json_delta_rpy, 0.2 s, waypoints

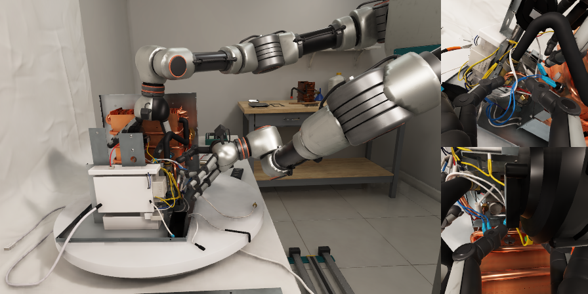R 781 -184 267, 13 -7 -99, 99 -1 13, 19, tips 0 -19 145, 23 101 130, 0 18 147, -23 103 129. L 692 -131 231, 97 3 -22, 11 -91 39, 28, tips 0 24 145, 23 -102 129, 0 -22 146, -23 -102 130. Base. Camera 662 614 475, -9 -96 -26, -99 10 -3

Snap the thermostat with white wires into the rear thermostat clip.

{"right": {"position": {"x": -0.1, "y": 0.1, "z": 3.0}, "rotation": {"roll": 0.4, "pitch": 0.6, "yaw": -0.2}, "grip": 0.16, "thumb": {"thumb_x": 0.0, "thumb_y": -1.0, "thumb_z": 0.0}, "index": {"index_x": 0.0, "index_y": 2.4, "index_z": -2.3}, "middle": {"middle_x": 0.0, "middle_y": 0.3, "middle_z": 0.1}, "ring": {"ring_x": 0.0, "ring_y": 0.0, "ring_z": -0.4}}, "left": {"position": {"x": -4.2, "y": 1.1, "z": 6.2}, "rotation": {"roll": 3.9, "pitch": 2.1, "yaw": -0.9}, "grip": 0.21, "thumb": {"thumb_x": 0.0, "thumb_y": -1.1, "thumb_z": -0.1}, "index": {"index_x": 0.0, "index_y": -0.4, "index_z": -0.5}, "middle": {"middle_x": 0.0, "middle_y": 0.5, "middle_z": 0.1}, "ring": {"ring_x": 0.0, "ring_y": -1.5, "ring_z": -1.0}}, "base": {"forward": -0.1, "left": 0.0, "turn_left": 0.0}}
